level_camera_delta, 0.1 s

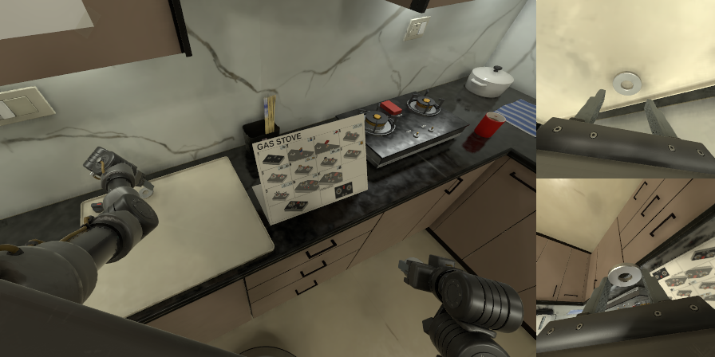R 354 580 215, 14 83 54, -97 0 25, 54. L -479 718 582, 8 94 34, -98 0 22, 69. Base. Camera 772, 0 76 65, 100 0 0

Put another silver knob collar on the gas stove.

R500500500500500500495 L500509499 B500500500
